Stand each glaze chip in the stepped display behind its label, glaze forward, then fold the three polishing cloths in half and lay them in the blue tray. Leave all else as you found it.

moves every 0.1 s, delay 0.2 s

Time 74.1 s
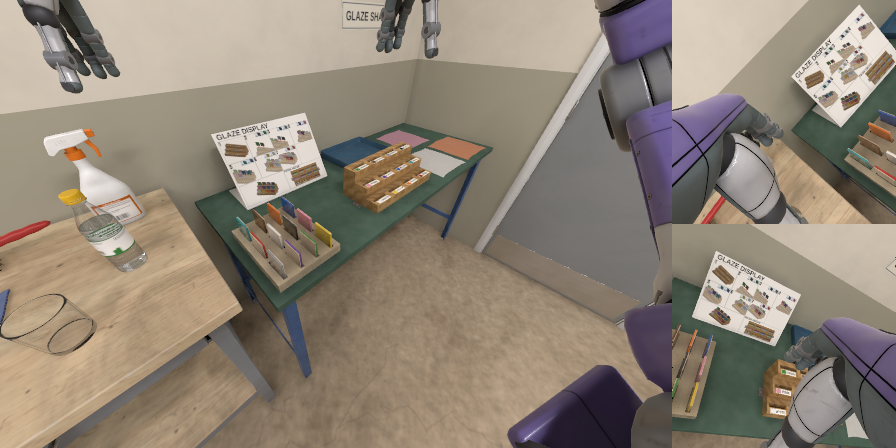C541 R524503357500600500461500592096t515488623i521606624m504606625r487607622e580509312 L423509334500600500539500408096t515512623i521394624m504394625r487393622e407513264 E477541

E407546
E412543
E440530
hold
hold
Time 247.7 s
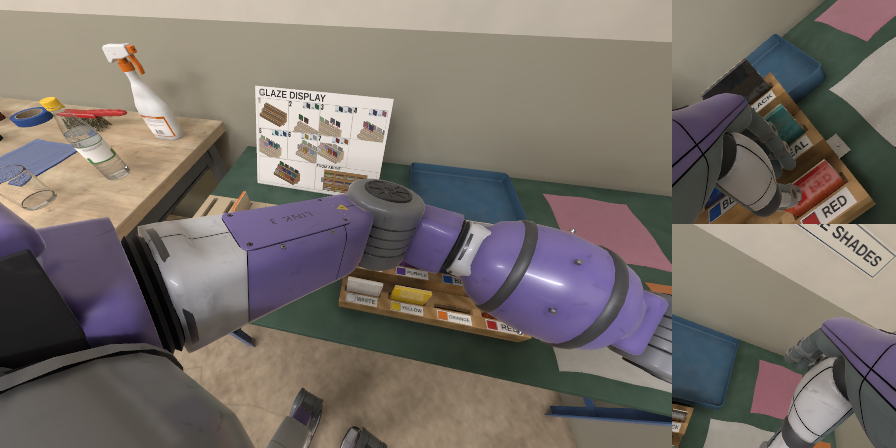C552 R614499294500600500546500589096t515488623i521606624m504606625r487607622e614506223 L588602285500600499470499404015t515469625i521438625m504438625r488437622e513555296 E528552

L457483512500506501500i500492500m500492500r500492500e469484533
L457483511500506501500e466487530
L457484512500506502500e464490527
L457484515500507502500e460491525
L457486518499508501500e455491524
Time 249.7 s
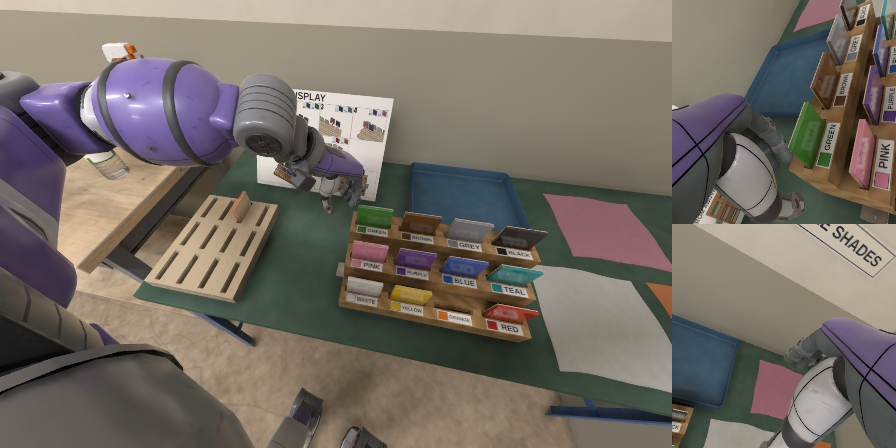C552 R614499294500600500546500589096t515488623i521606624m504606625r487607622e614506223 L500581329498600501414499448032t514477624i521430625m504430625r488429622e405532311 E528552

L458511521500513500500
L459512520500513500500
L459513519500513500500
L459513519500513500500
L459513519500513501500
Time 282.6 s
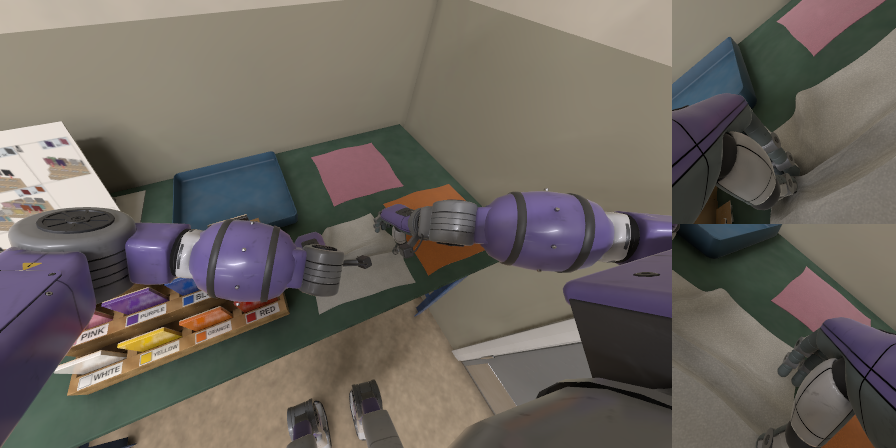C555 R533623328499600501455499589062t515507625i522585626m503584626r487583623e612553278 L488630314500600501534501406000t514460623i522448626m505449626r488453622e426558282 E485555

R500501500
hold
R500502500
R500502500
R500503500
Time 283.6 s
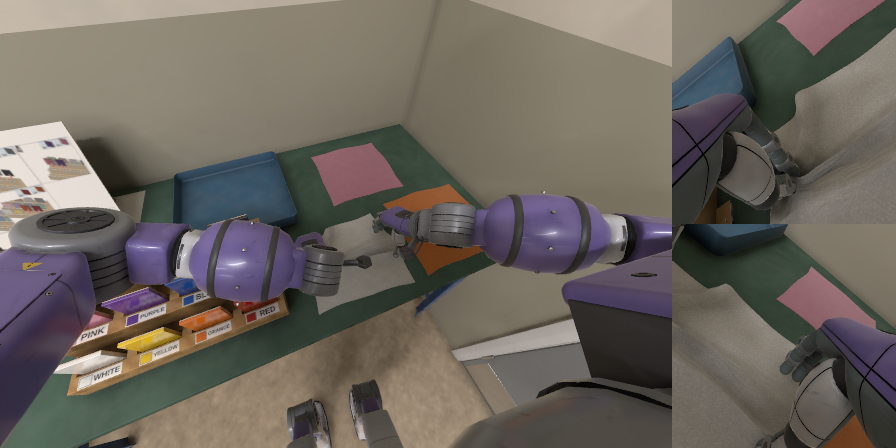C555 R533626327499600501454499589068t515505624i521588626m504588625r488589621e611553278 L488630314500600501534501406000t513460623i522449626m503449626r488453622e426558282 E485555

R500507500
hold
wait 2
R500501501
R500504501
R500505500
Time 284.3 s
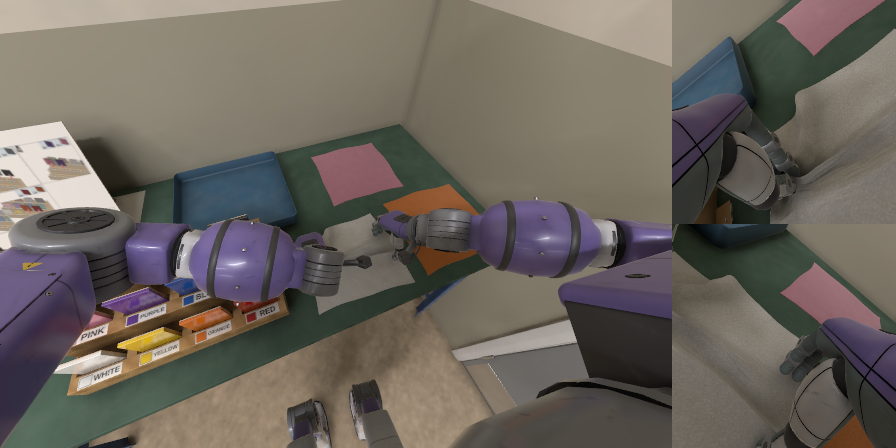C555 R533629327499600501454499589068t515505624i521588626m504588625r488589621e611555278 L488630314500600501534501406000t513460623i522449626m503449626r488453622e426558282 E485555

R500505499
R499504500 Lm502512494
R500505500
hold
R500504499m500501501
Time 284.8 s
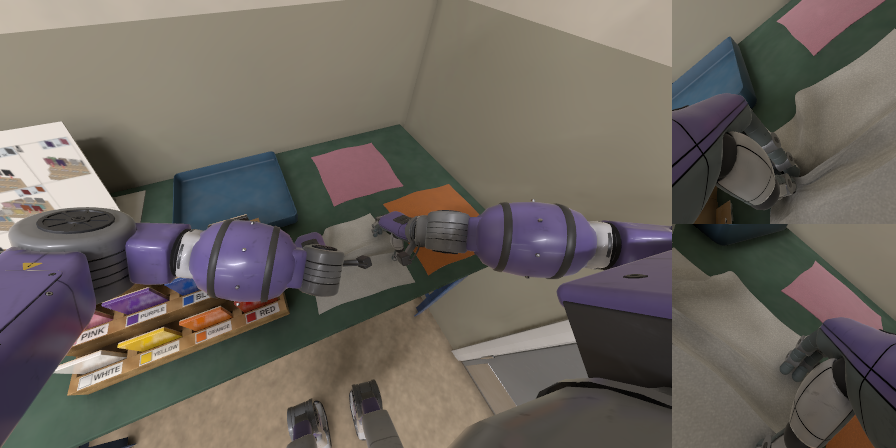C555 R533630328500600501454499589069t515504624i521588626m504588625r488589621e610556278 L488630314500600501534501406000t513460623i522449626m505449626r488453622e426558282 E485555

Rt501502501i500501500
R500503499
Rm501502501
hold
Rt501501500m501500500r500498500
Rt501505500i500498500m500498500r500494500
Rt501510500i500495500m500497500
Rt501521499i500489500m500493500
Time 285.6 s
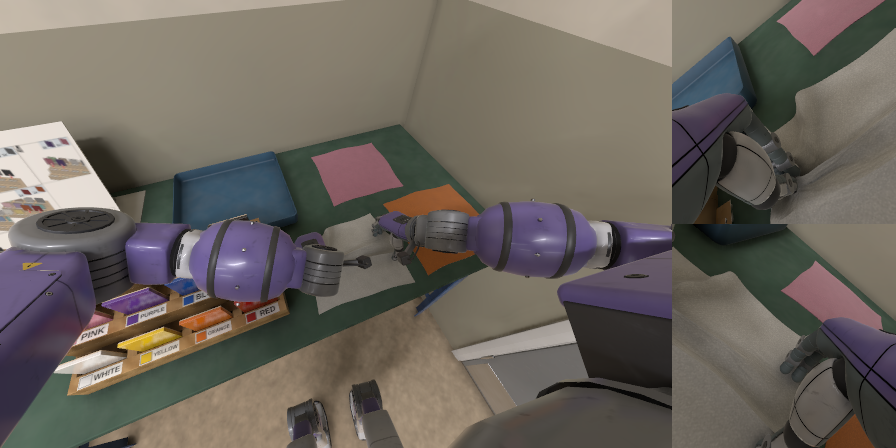C555 R533630328500600501454499589069t515505625i521589626m504588625r488588621e610556278 L488630314500600501534501406000t514460623i522449626m508449626r488453622e426558282 E485555

Rt502534496i500483499m500489499r500498500
Rt503538493i500482498m500486498r500497500
R500504501500500500500t503537490i500483496m500485497r500492500
R499503502t503528490i500484496m501485498r500488500
Ri499484496m501486499r500486500
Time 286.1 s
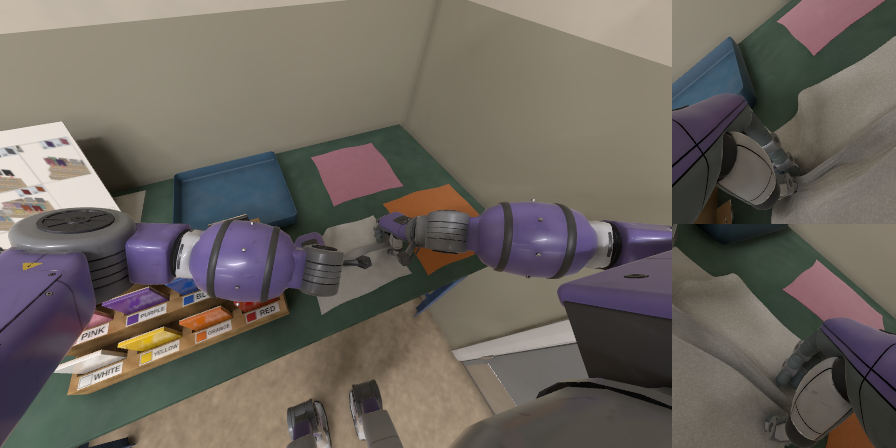C555 R533631327500600501454499589023t516534621i521570624m504576624r488582621e610556278 L488630314500600501534501406000t514460623i522449626m508449626r488453622e426558282 E485555

Rt501507498i499489497m500489499r500488500
R500503499t501509497i500488496m500490498r500490500
Rt501510496i500487496m500493499r500493500
R501503500t501511496i500486496m500494499r500495500
R500504500t501512495i499485495m500494499r500496500
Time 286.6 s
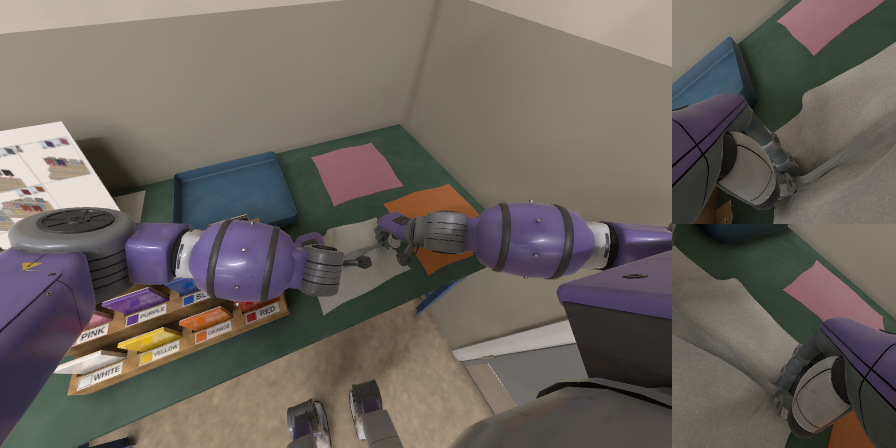C555 R533631328500600501454499589000t517548617i521561623m504559622r488563621e610556278 L488630314500600501534501406000t514460623i522449626m508449626r488453622e426558282 E485555

Rt501513494i499484494m500494498r500496500
Rt501514493i499483494m500494498
Rm500494498r500497500
Rt502515493i500482494m501494498
Rt502516493m501493498r500498500
R501503500i500482493 L500500501
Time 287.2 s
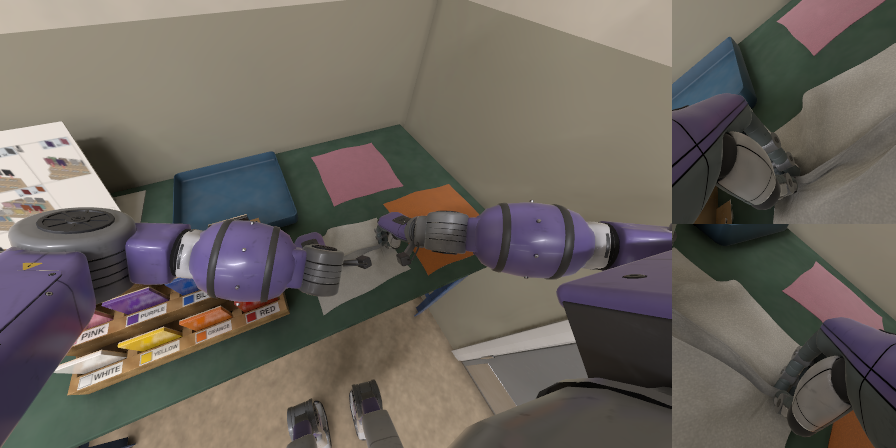C555 R533631328499600501454498589000t517548618i520560624m504556623r488556622e610556278 L488630314500600501534501406000t514460623i522449626m508449626r488453622e426558282 E485555

R501497499t502517492i500481493m500493497r500498500 L500493501
R500489500t502518491m500492497 L500486501
R499481502i499479492r500498500 L499481502
R499478504t502519491m500492497r500498500 L498479503
R498479506t502520490m500492496 L498479505e496486504
R496480508i497480491m501491496r500498500 L497480507e496485504
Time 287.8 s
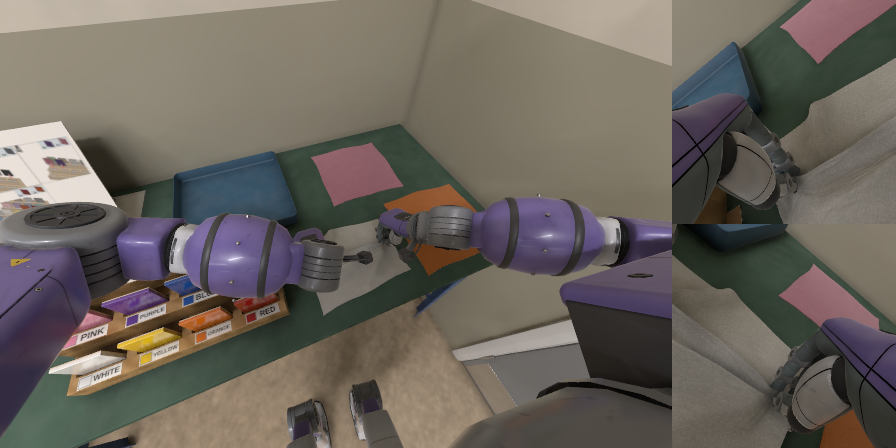C555 R533626328500600501454499589000t517547619i523558625m504555624r488554622e611554278 L488625314500600501534501406000t514460623i522449626m508449626r488453622e425556282 E485555

R496481508t502521489i496479491m501491496 L497481509e496487503
R496482508 L496482509e496488502
R497484508m500490496r500499500 L496483507
R498488506i502477491 L497488505
R500494503r500499500 L498494503
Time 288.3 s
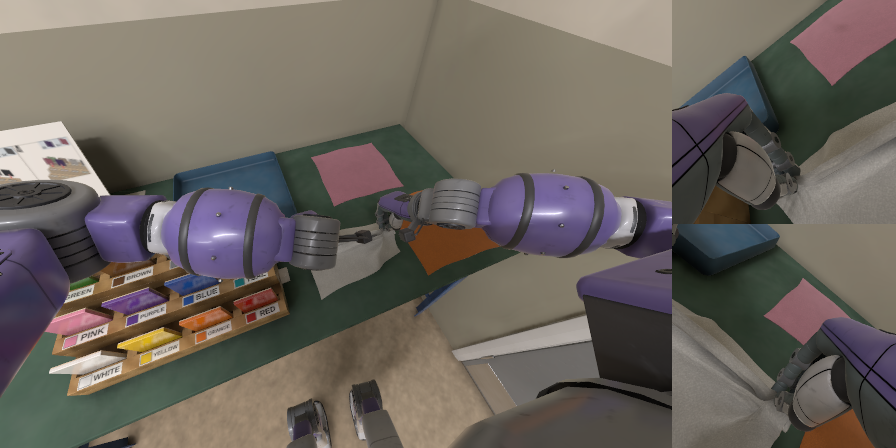C555 R531615331500600501454499589000t515549620i518559626m504554624r488551622e611550280 L487614318500600501534501406000t514460623i522449626m508449626r488453622e422549284 E485555

Ri503477490
Rt505522488i503477490m502491495r500499500
hold
hold
hold
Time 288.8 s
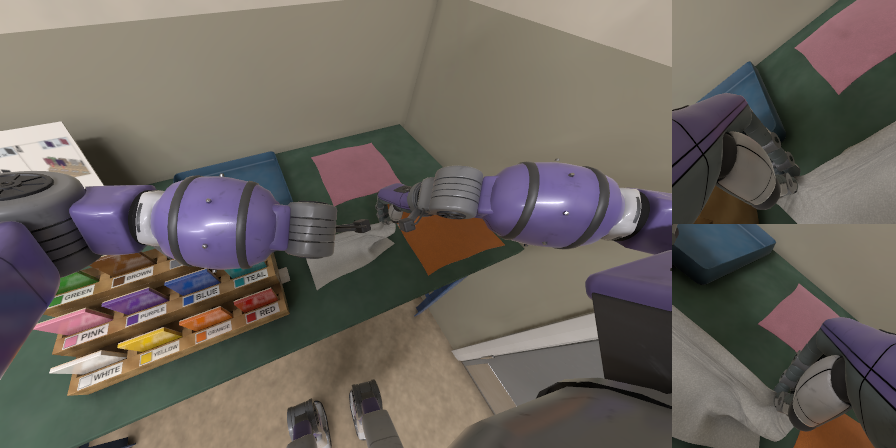C555 R531612333500600501454499589000t516548620i519559626m504553625r488550622e611550281 L486610320500600501534501406000t515460623i522449626m508449626r488453622e421547284 E485555

R499494502 L500495502
R498487504 L499488504
R497481506 L498482505
R496478507 L498479506
R496477508 L498479507e498485503
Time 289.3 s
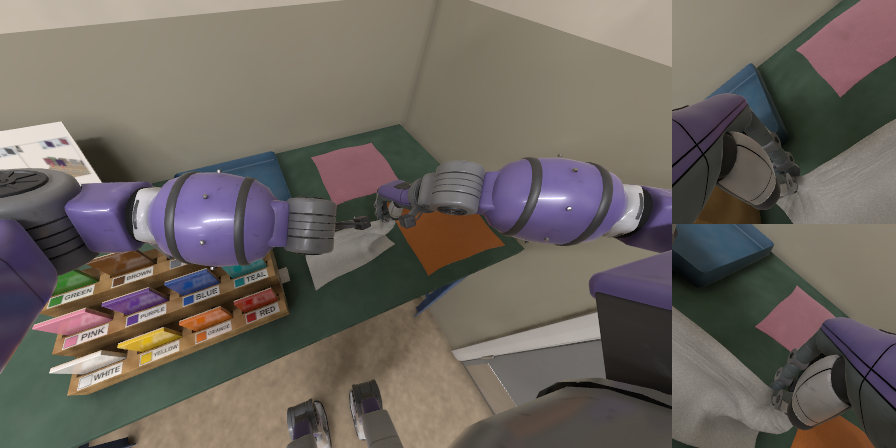C555 R530609334500600501454499589000t518549620i523558626m505552625r488549622e611549282 L485608320499600501534501406000t514460623i522449626m508449626r488453622e421546284 E485555

R496477509 L497478509
R495478511 L496479511
R494480514 L495481514
R492483517 L493484516
R491485519 L493485518
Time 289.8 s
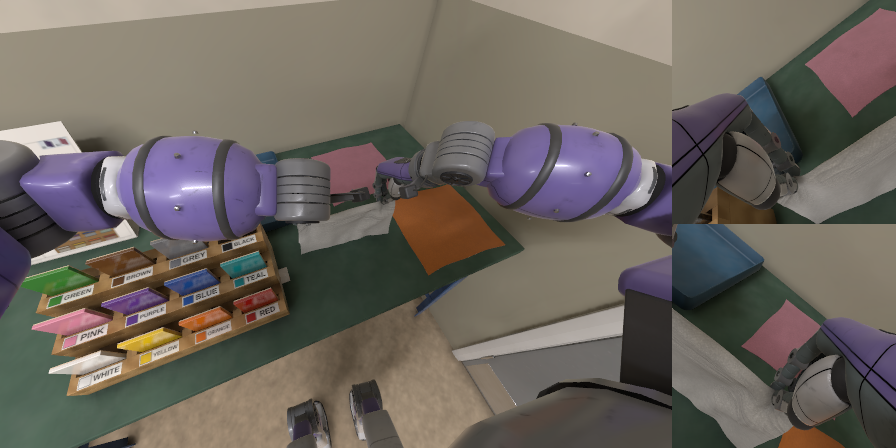C555 R528596339500600501454499589000t518549620i523558626m505552625r488549622e609547286 L484596325499600501534501406000t514460623i522449626m508449626r488453622e419538285 E485555

R492486520 L493486518
R492486520 L492486518e498488500
R492487519 L493487516
R492488518 L493488515
R494490515 L494490513
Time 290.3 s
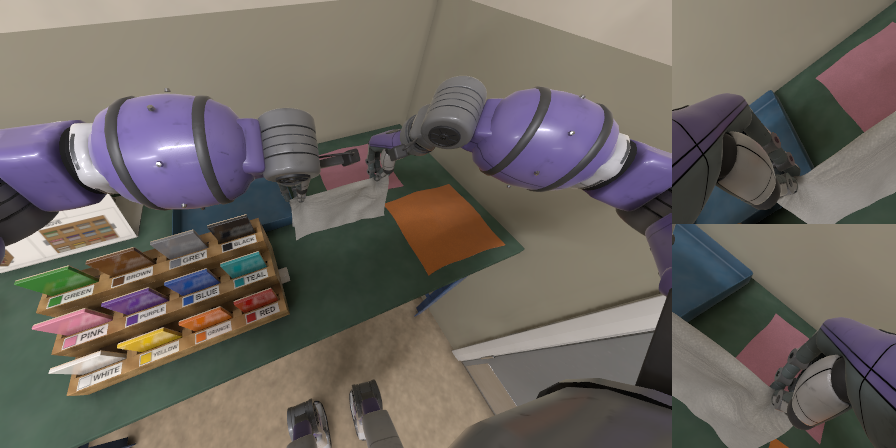C555 R524588349500600500454500589000t518549620i523558626m505552625r488549622e603548293 L480588334499600501534501406000t514460623i522449626m508449626r488453622e417533285 E485555

R496492511 L496493510
R498496505 L498496505
hold
hold
hold
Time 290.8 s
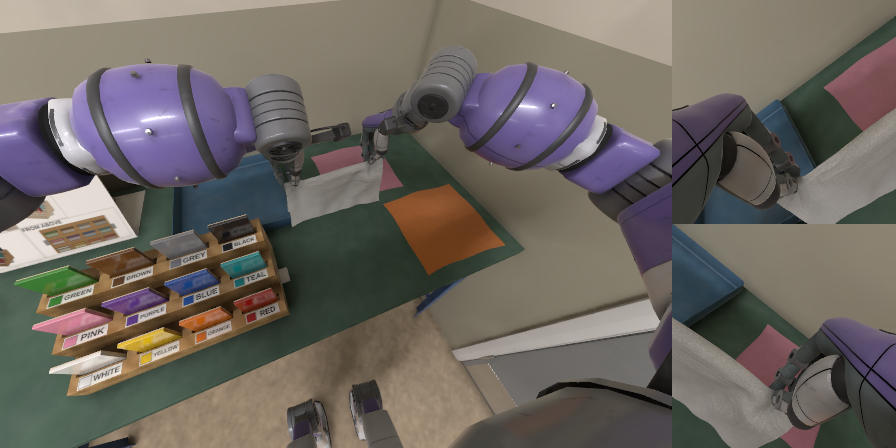C555 R521583356500600500454499589000t518549620i523558626m505552625r488549622e598548298 L478583340500600501534501406000t514460623i522449626m508449626r488453622e417530285 E485555

hold
hold
R500500500
hold
hold
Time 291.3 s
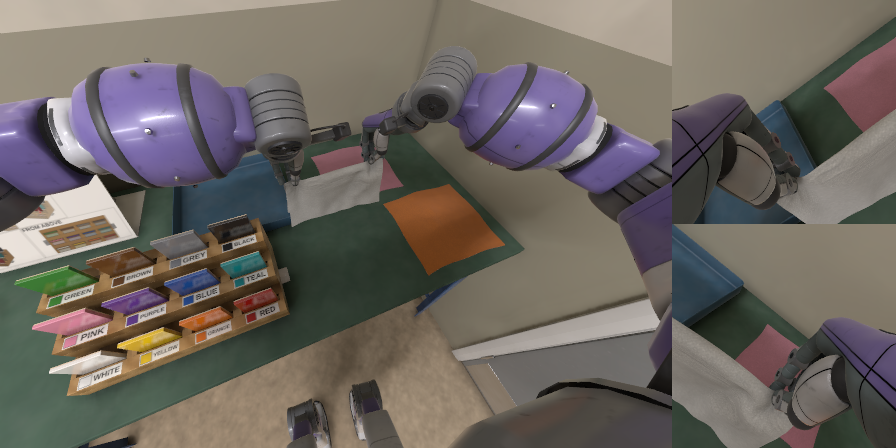C555 R521583356500600501454499589000t518549620i523558626m505552625r488549622e598548298 L478583340500600501534501406000t514460623i522449626m508449626r488453622e417530285 E485555

hold
hold
hold
hold
hold
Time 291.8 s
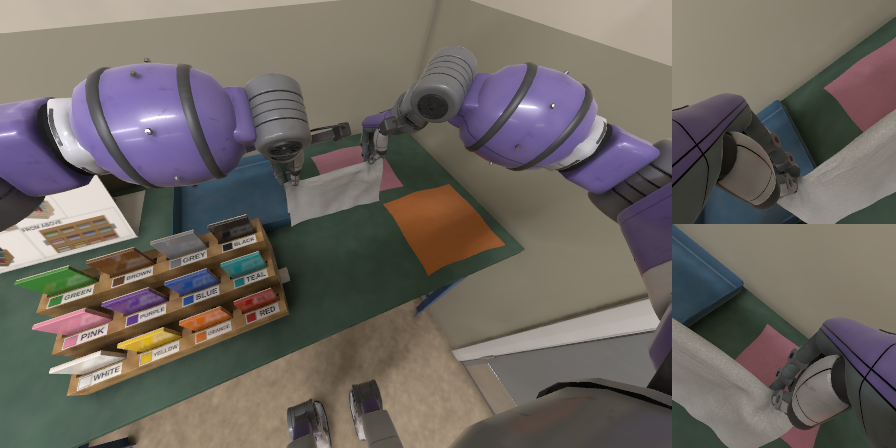C555 R521583356500600501454499589000t518549620i523558626m505552625r488549622e598548298 L478583340500600501534501406000t514460623i522449626m508449626r488453622e417530285 E485555

hold
hold
hold
hold
hold
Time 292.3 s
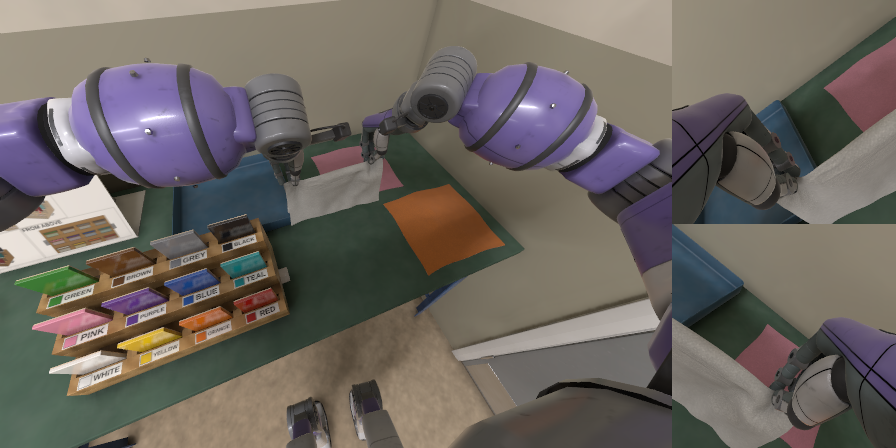C555 R521583356500600501454499589000t518549620i523558626m505552625r488549622e598548298 L478583340500600501534501406000t514460623i522449626m508449626r488453622e417530285 E485555

hold
hold
hold
B508500499
B523501497
B538501496
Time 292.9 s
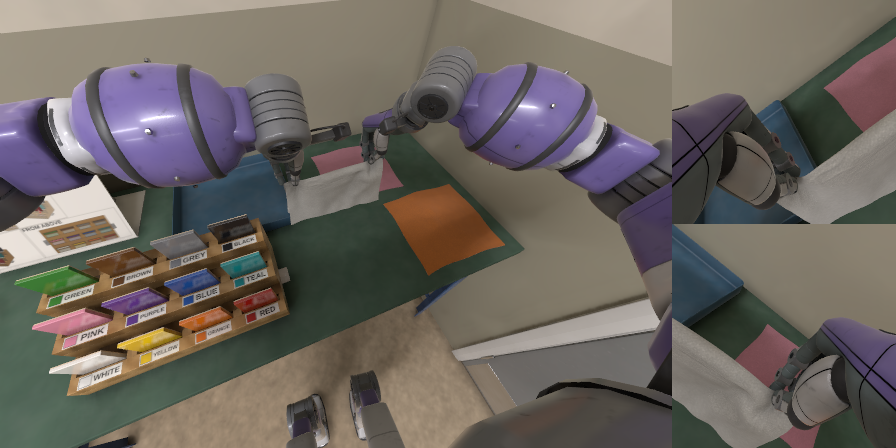C555 R521583356500600501454499589000t518549620i523558626m505552625r488549622e598548298 L477583340499600501534501406000t514460623i522449626m508449626r488453622e417530285 E485555

B548501495
B550501494
L500500501 B542501495
B528501497
hold
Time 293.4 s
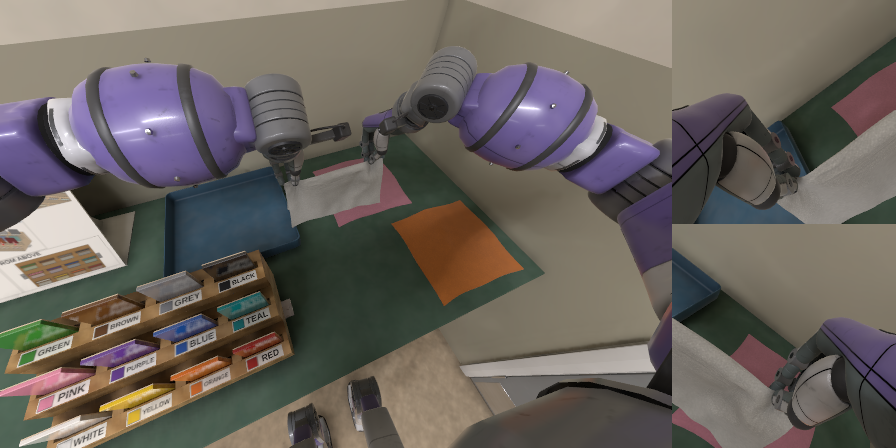C555 R521583356500600500454500589000t518549620i523558626m505552625r488549622e599548294 L478583340500600501534501406000t514460623i522449626m508449626r488453622e418530281 E485555

hold
hold
hold
hold
hold
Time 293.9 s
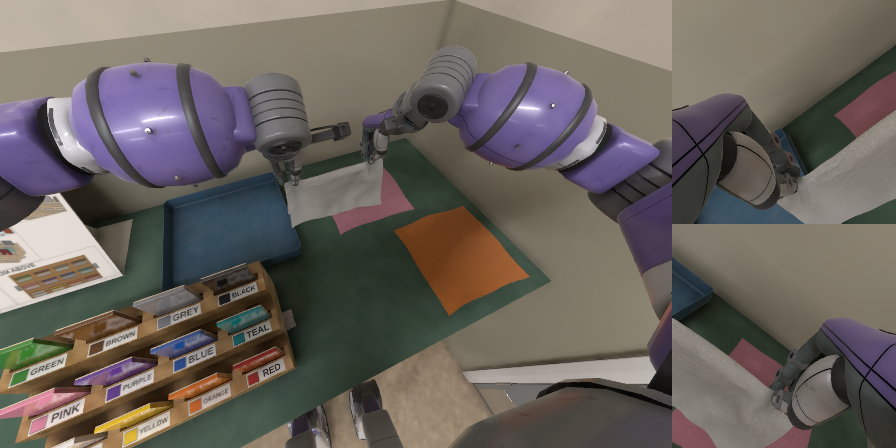C555 R521583356500600501454499589000t518549620i523558626m505552625r488549622e597548299 L477583341499600501534501406000t514460623i522449626m508449626r488453622e417530286 E485555

hold
hold
hold
hold
hold
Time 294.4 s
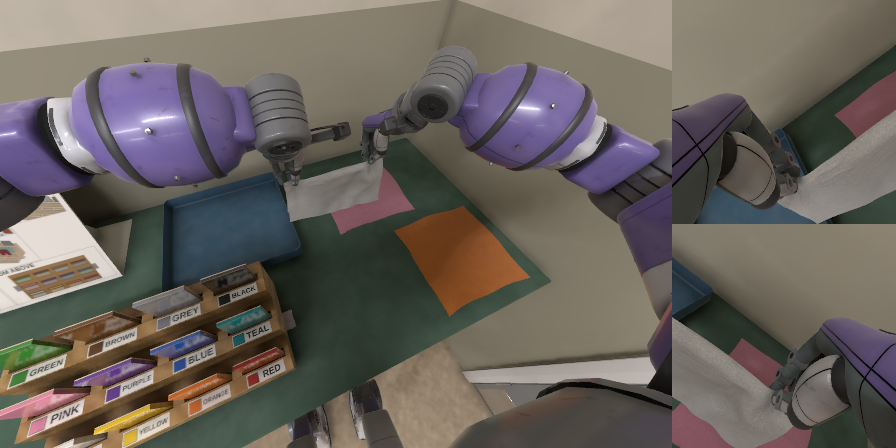C555 R521583356500600501454499589000t518549620i523558626m505552625r488549622e598548298 L477583340499600501534501406000t514460623i522449626m508449626r488453622e417530285 E485555

hold
hold
hold
hold
hold
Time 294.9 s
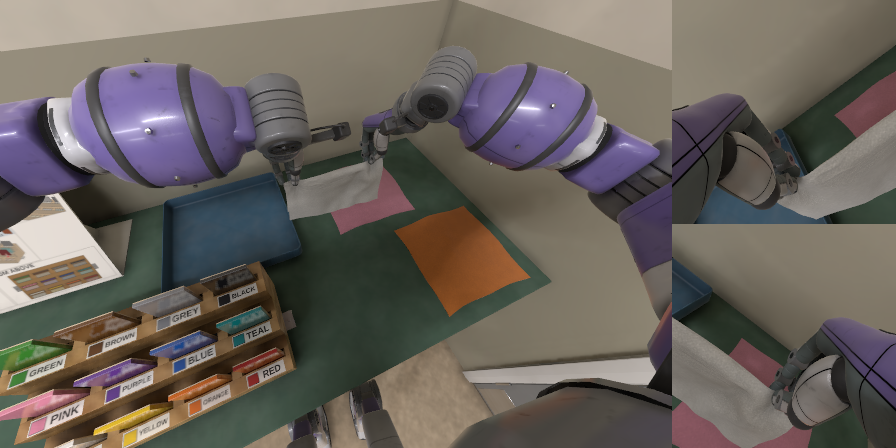C555 R521583356500600501454499589000t518549620i523558626m505552625r488549622e598548298 L477583340500600501534501406000t514460623i522449626m508449626r488453622e417530285 E485555

hold
hold
hold
hold
hold
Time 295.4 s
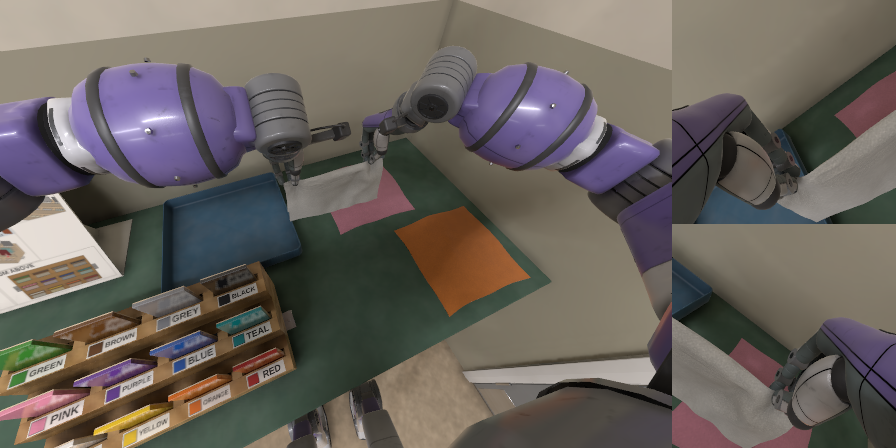C555 R521583356500600501454499589000t518549620i523558626m505552625r488549622e598548298 L477583340500600501534501406000t514460623i522449626m508449626r488453622e417530285 E485555

hold
hold
hold
hold
hold
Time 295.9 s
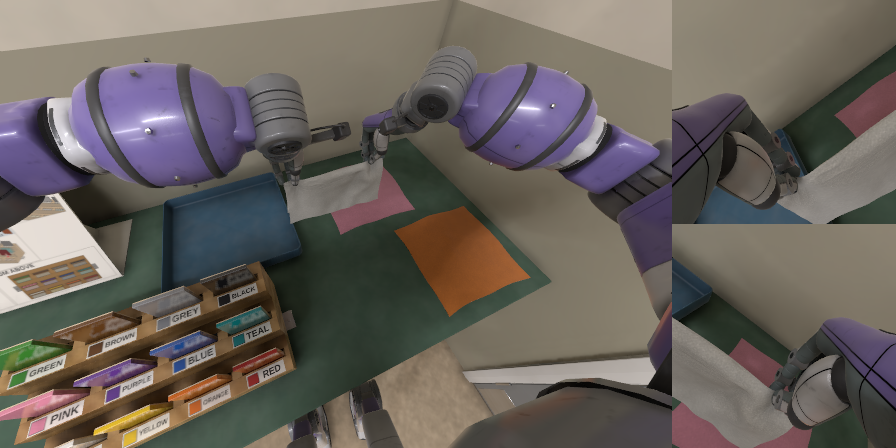C555 R521583356500600501454499589000t518549620i523558626m505552625r488549622e598548298 L477583340500600501534501406000t514460623i522449626m508449626r488453622e417530285 E485555

hold
hold
hold
hold
hold
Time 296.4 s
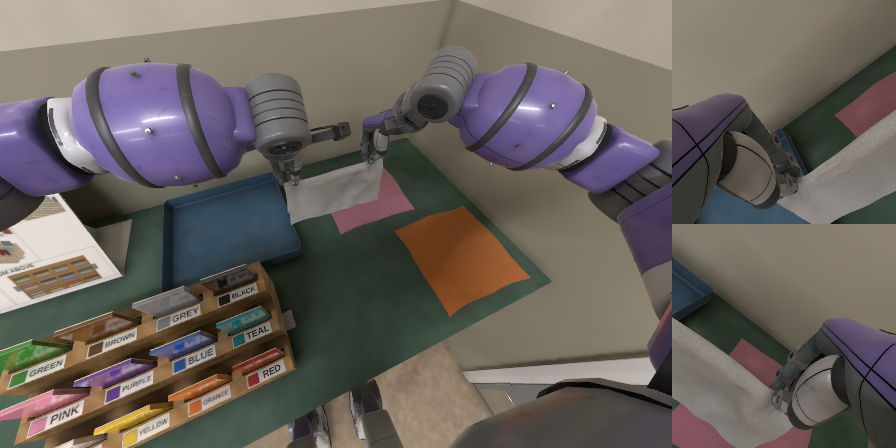C555 R521583356500600501454499589000t518549620i523558626m505552625r488549622e598548298 L477583340500600501534501406000t514460623i522449626m508449626r488453622e417530285 E485555

hold
hold
R495500499 L495500498
R489500497 L489500497
R483500495 L484500495
R480500495 L481500494
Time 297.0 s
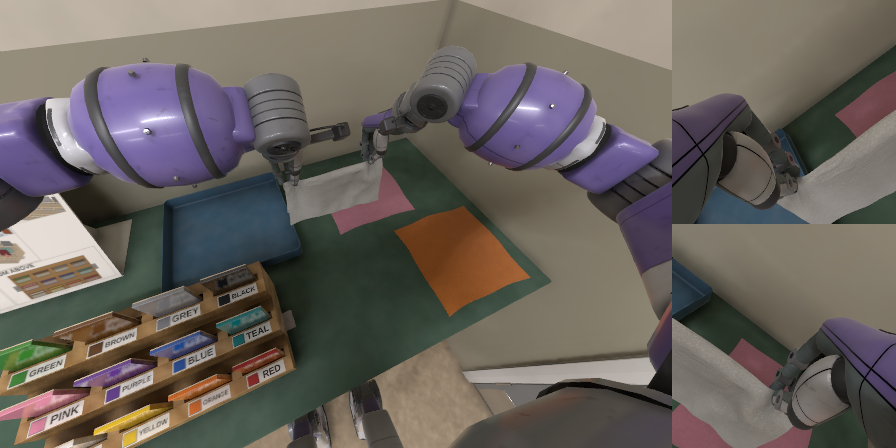C555 R520583356500600501454499589000t518549620i523558626m505552625r488549622e597548298 L477583340499600501534501406000t514460623i522449626m508449626r488453622e416530284 E485555

R476500494500499500500 L477500493500499500500
R473500493 L473501492
R470500492 L470501491e476497481
R469500492500499500500 L469500491500499500500e477496480
R469501492 L469500491e478498479
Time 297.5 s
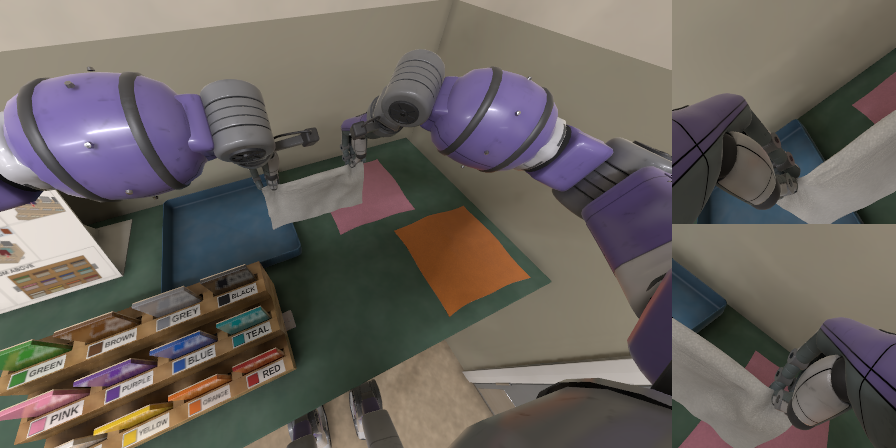C555 R508583352500600500453499588000t518549620i523558626m505552625r488549622e589551303 L465583337499600501535501406000t514460623i522449626m508449626r488453622e406531278 E485555

R469501492 L469501491e479499478
R469501492500499500500 L470502490499499500500e479499477
R468503491 L469503489e481500476
R469504490 L469504490500499500500e482501475
R470503491501499500500 L470503490e483500474
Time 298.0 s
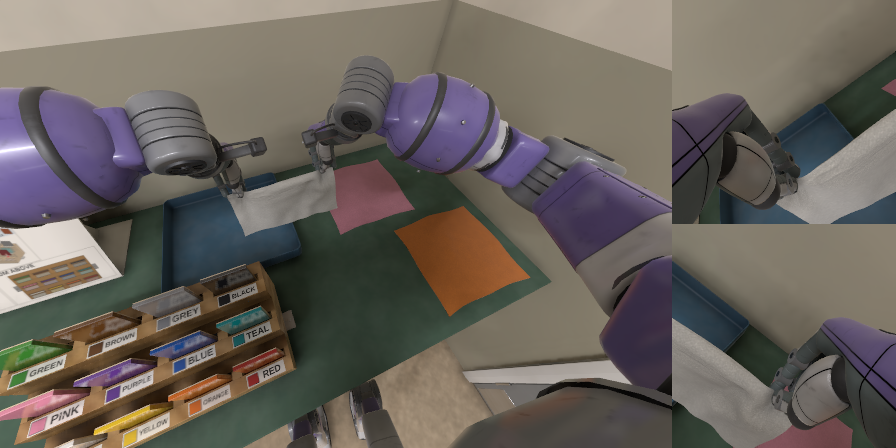C555 R491584348500600500452499587000t518549620i523558626m505552625r488549622e575554309 L448584331500600501536501407000t514460623i522449626m508449626r488453622e394529266 E485555

R469505491 L470505489500499500500e484500474
R469504491 L470505489
R470505490500499500500 L470504489500499500500
R470504491 L469504490
R471505491500499501500 L471505490500499500500
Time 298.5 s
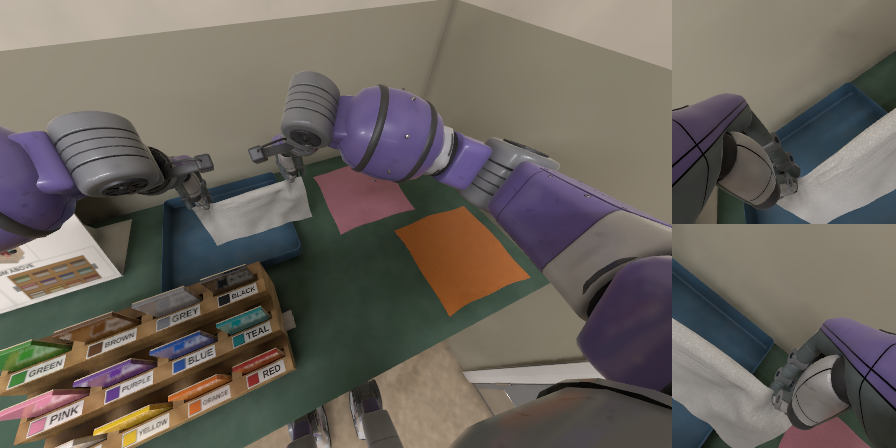C555 R474586343500600501450499587000t518549620i523558626m505552625r488549622e559556313 L431586325500600501538501407000t514460623i522449626m508449626r488453622e384529251 E485555

R473506492 L473506491
R477508494500499500500 L477509493500499501500
R481512495 L481512495
R486514497 L487515497
R491515499 L492515498
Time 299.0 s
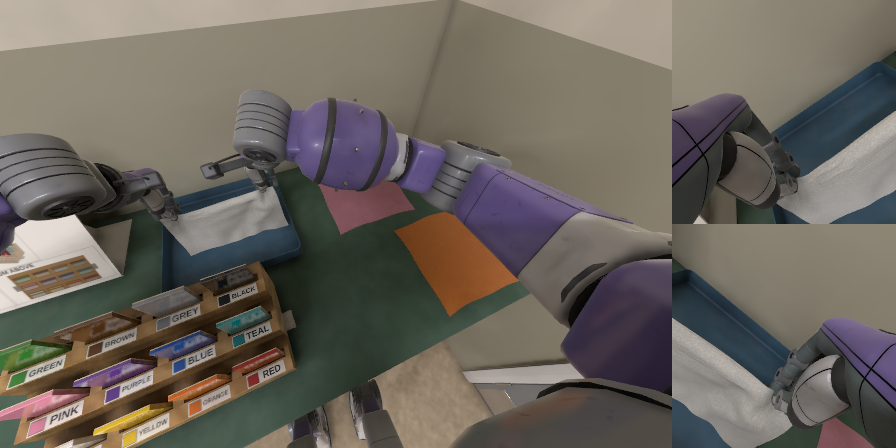C555 R459589338500600501449499586000t518549620i523558626m505552625r488549622e546558313 L416589320499600501539501408000t514460623i522449626m508449626r488453622e379531238 E485555

R494514500 L494513499
R496511500 L496510500
R498506499 L497506500
hold
hold
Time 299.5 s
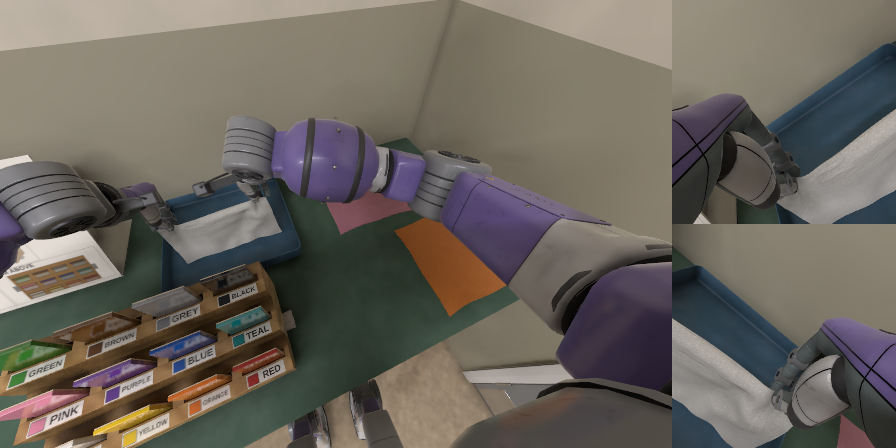C555 R453597337500600501449499586000t518549620i523558626m505552625r488549622e541560312 L411596319499600501539501408000t514460623i522449626m508449626r488453622e379533235 E485555

L501500500
hold
hold
hold
hold
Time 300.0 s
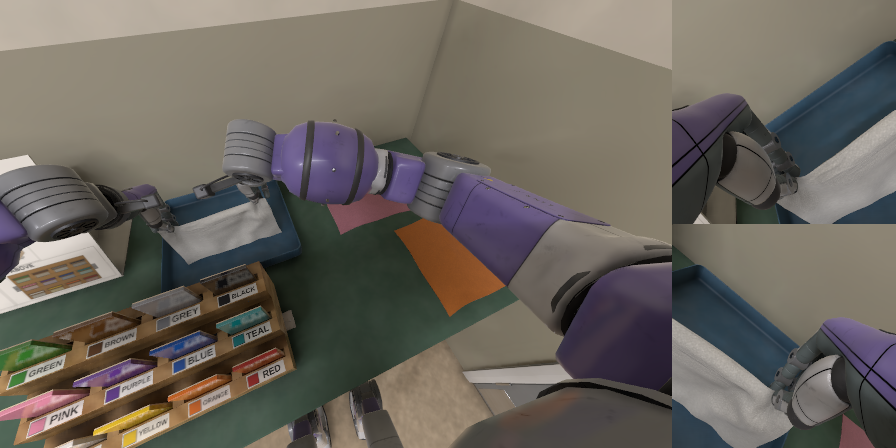C555 R453597337500600501449499586000t518549620i523558626m505552625r488549622e541561312 L411597319499600501539501408000t514460623i522449626m508449626r488453622e379533235 E485555

hold
hold
R498504504 L497504503e501497503
R495508507e495504497 L495508507
R493511509 L494511509
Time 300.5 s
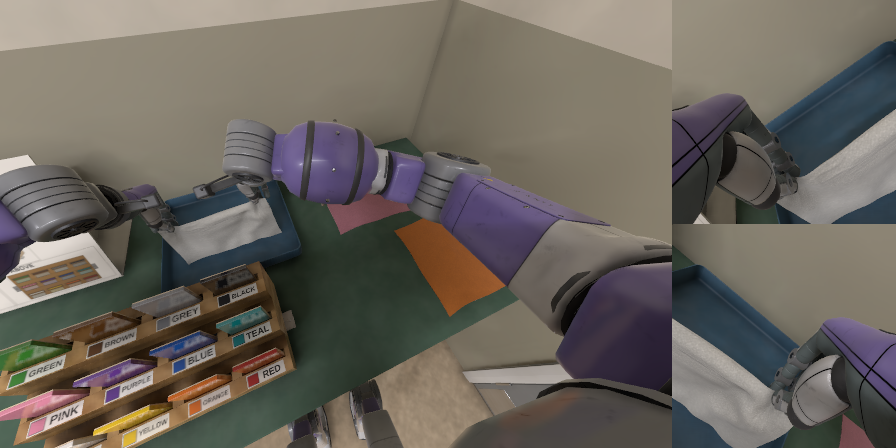C555 R453597337500600501449499586000t518549620i523558626m505552625r488549622e541561312 L411597319499600501539501408000t514460623i522449626m508449626r488453622e379533235 E485555

R493513510e494499501 L493512509
R493511510e495491504 L493511510
R494511511e495489504 L493512511
R494511512e494490503 L493511512
R494512512e493495501 L494512512
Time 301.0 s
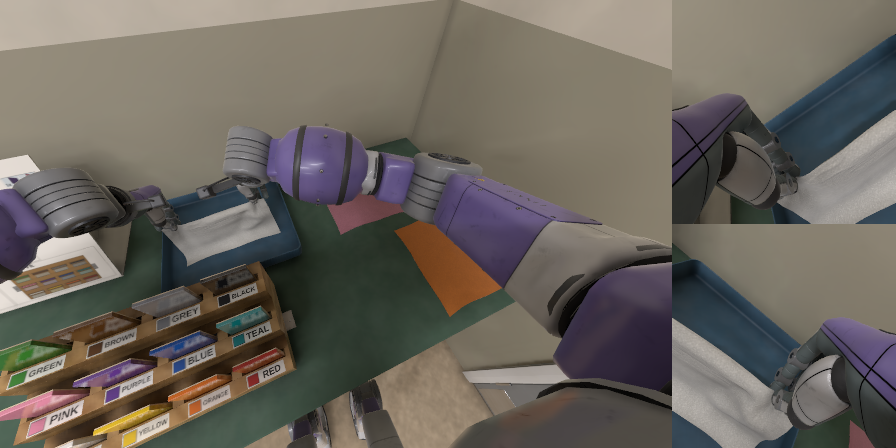C555 R450603342500600501449499586000t518549620i523558626m505552625r488549622e538560311 L408603324499600501539501408000t514460623i522449626m508449626r488453622e380534238 E485555

R494511512 L494512512
R494510512 L495510512
R495510512 L495510512
R495511512 L495511512
R495511512 L494511512
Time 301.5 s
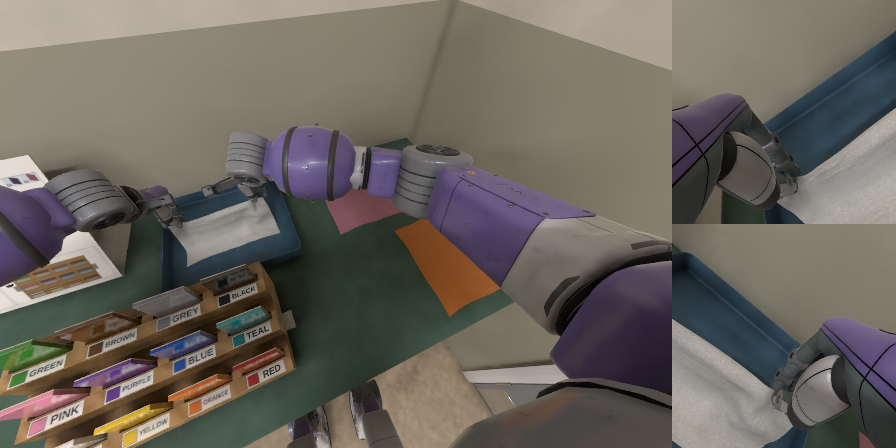C555 R447609349500600501449499586000t518549620i523558626m505552625r488549622e534558312 L404609331499600501539501408000t514460623i522449626m508449626r488453622e382537243 E485555

R495511512 L494511513
R495511512 L495511512
R495512512 L495511512
R495512512 L495511512
R494512512 L495511512
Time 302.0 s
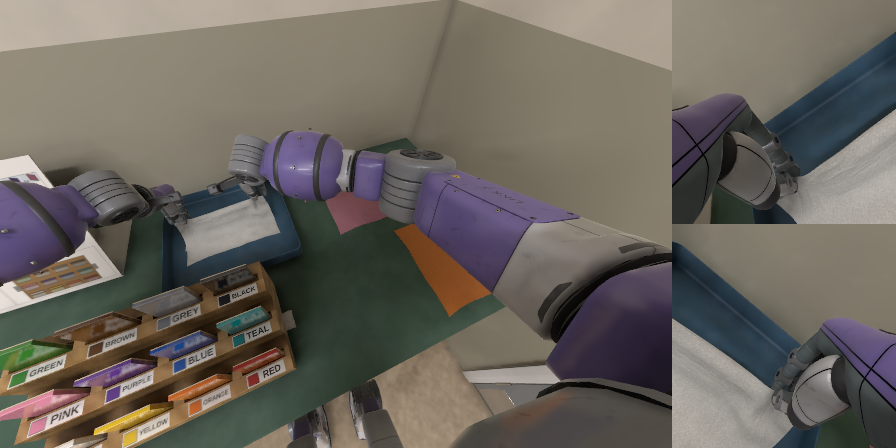C555 R444615356500600500449500586000t518549620i523558626m505552625r488549622e528558310 L401615338499600501539501408000t514460623i522449626m508449626r488453622e385540249 E485555

R495511511 L495511511
R495511511 L494511511
R495512511e481495495 L495512511
R495511511e479492494 L495511511
R495509511e479494492 L495509510
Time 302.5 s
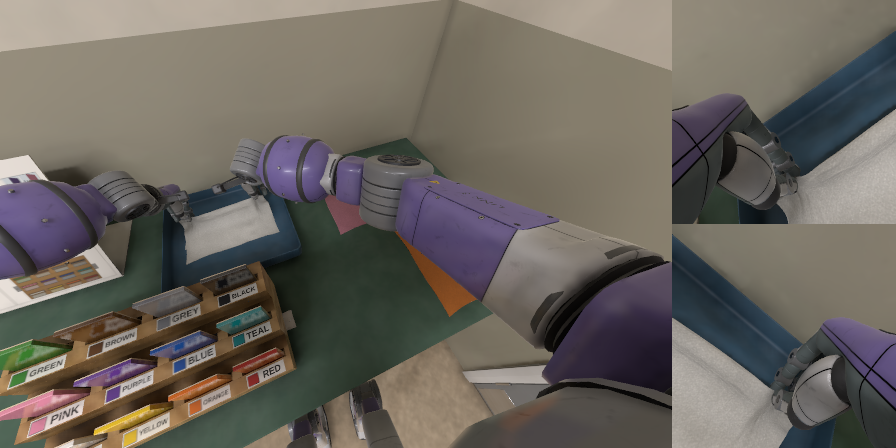C555 R441622362500600500449500586000t518549620i523558626m505552625r488549622e520558307 L398621344499600501539501408000t514460623i522449626m508449626r488453622e388544254 E485555

R496507509e481497491 L496508508
R498504505e488498494 L498505504
hold
hold
hold
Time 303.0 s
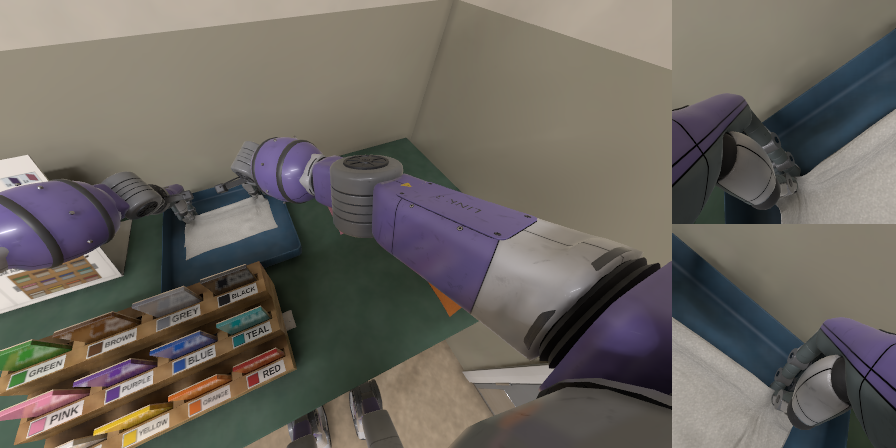C555 R439626367500600500449499586000t518549620i523558626m505552625r488549622e510556303 L396626349499600501539501408000t514460623i522449626m508449626r488453622e392546258 E485555

Rt501518490i497480491m500494496r500501500 Lt504472486i497520490m497510494r500498500
Rt499502499i497493496m499503499r499509501 Lt502489495i499502499m496500498r499489501
Rt497482504i498507499m499514501r500517501 Lt501509501i499488500m497486500r500484500
Rt497475504i498512499m499517501r500520501 Lt501517501i499483499m498483500r500483500
Rt498471504i498511499m500516501r501512499 Lt501520502i499484499m499484500r501490499
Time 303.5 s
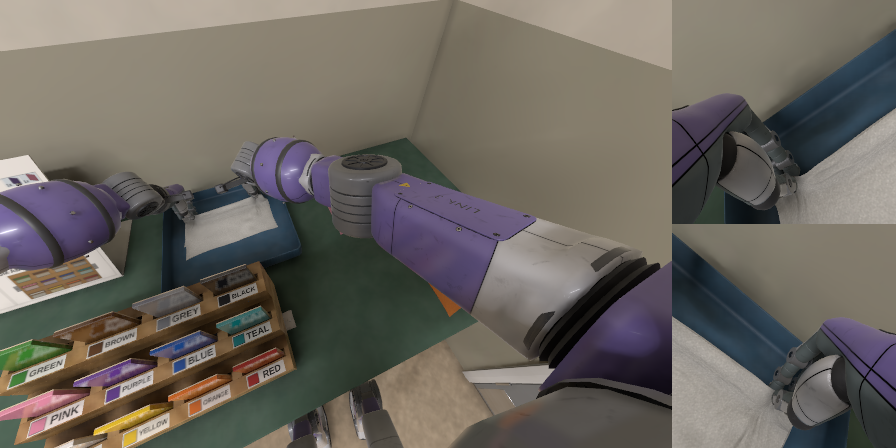C555 R439626367500600501449499586000t517549620i523559626m504554624r487554622e509555303 L396626349499600501539501408000t514459623i522447626m506447626r487447622e392546258 E485555

Rt499486501i499507500m500507500r500506499 Lt500512501r500491500
Rt500496500 Lt500504500m499497500r500495500
Rm500499500
Lt500499500
hold
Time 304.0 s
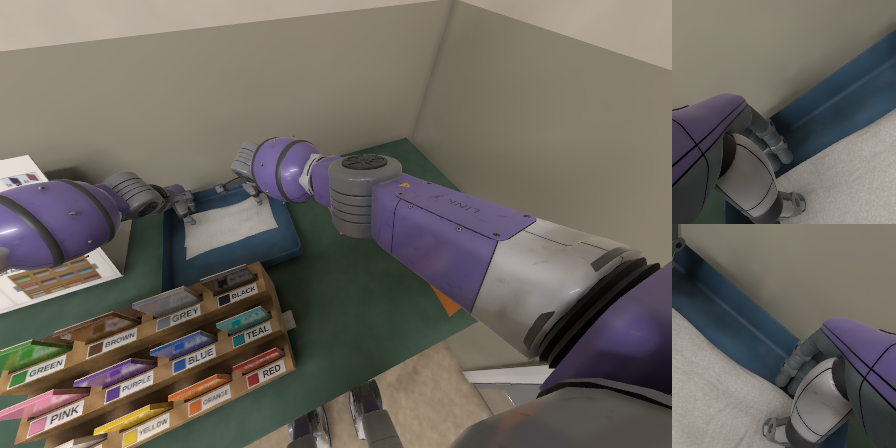C555 R439626367500600501449499586033t515523624i521570625m504571625r487571622e510556303 L396626349499600501540501408032t515477624i521430625m504429625r487430622e392546258 E485555

R500498500 L500498500
R500494500 L500494500
R500490500 L500490500e498492500
R500488500 L500489500e497491500
R500487500 L500487500
R501489500 L500489500
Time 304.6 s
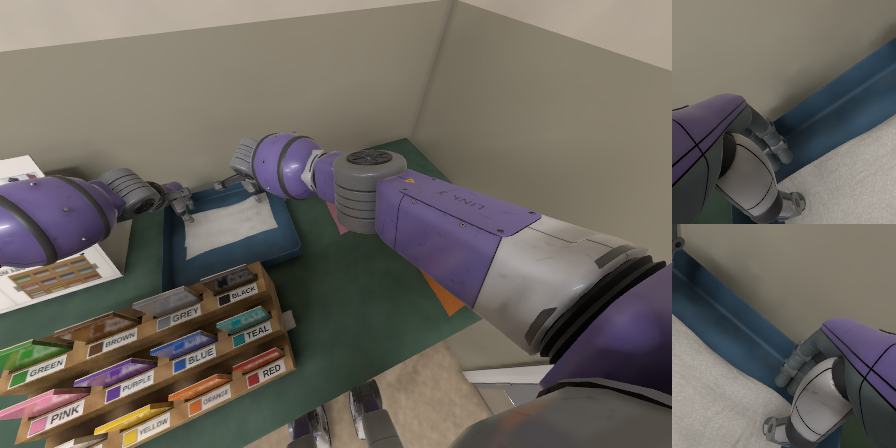C555 R439623367500600501449499586032t515523624i521570625m504570625r487571622e511555305 L396623349499600501540502408032t515476624i521430625m504429625r487430622e391545258 E485555

R500490500 L500490501
R500496500
hold
hold
hold
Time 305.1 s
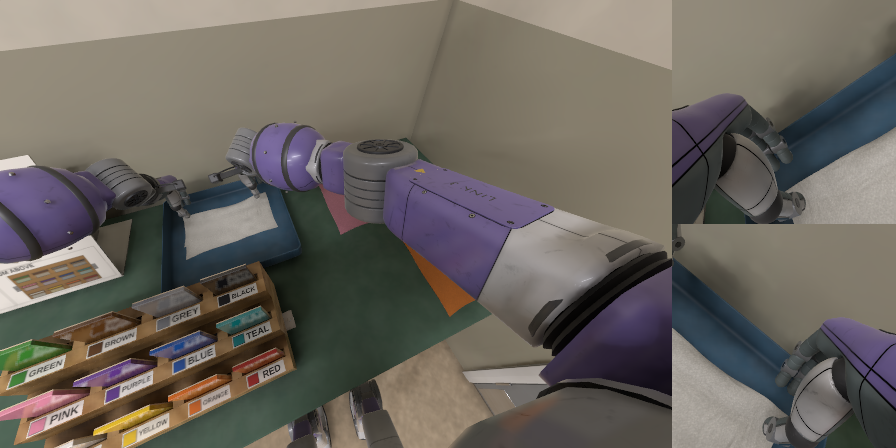C555 R439618367500600501449499586032t515523624i521570625m504570625r487571622e514552307 L396618349499600501540502408032t515476624i521430625m504429625r487430622e390542257 E485555

R506496500 L505500500499500499500
R513491500 L510499500
R521487501500502500500 L515498500
R527483501499502500500 L519498499499500500500
R532479501499502500500 L523499499498500499500
R537477502499503500500 L527499500498500499500
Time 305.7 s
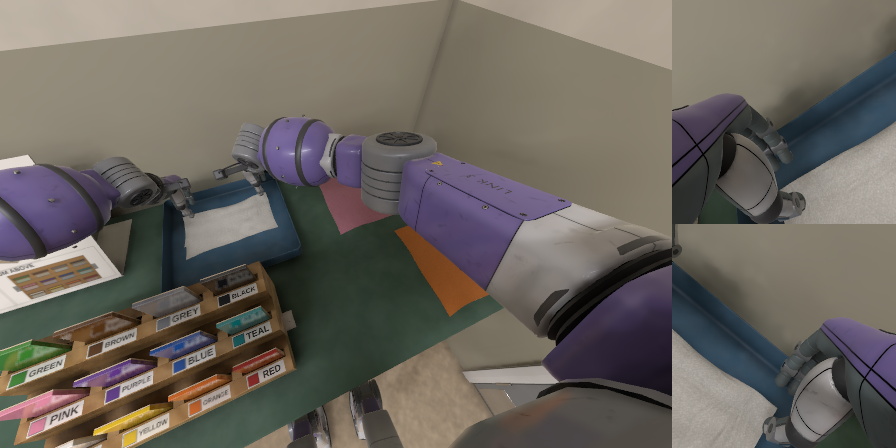C555 R444615367500600501450499586032t515523624i521570625m504570625r487571622e522551311 L400618349500600500539500408032t515476624i521430625m504429625r487430622e390542258 E485555

R541483503499503500500 L528501500498500499500e507499510
R544489505499502500500 L526503499498500499500
R542494505 L523508500498500499500
R538496505499501499500 L518513501
R532497504500502500500 L514514502
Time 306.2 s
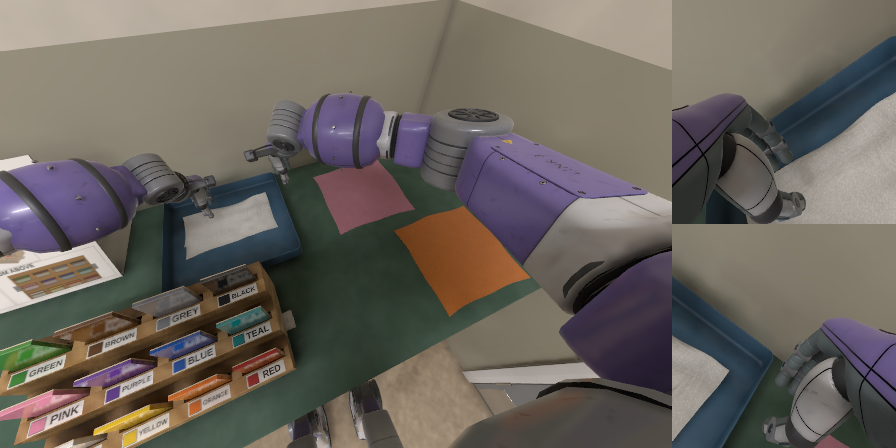C555 R465605368499600500454499589032t515523624i521570625m504570625r487571622e545547317 L414618348502600497540496408032t515476624i521430625m504429625r487430622e393542263 E485555

R526498503 L510512502499500500500
R521499502 L508510501
R515499502 L504508500
R508499501499500499500 L502505500
hold
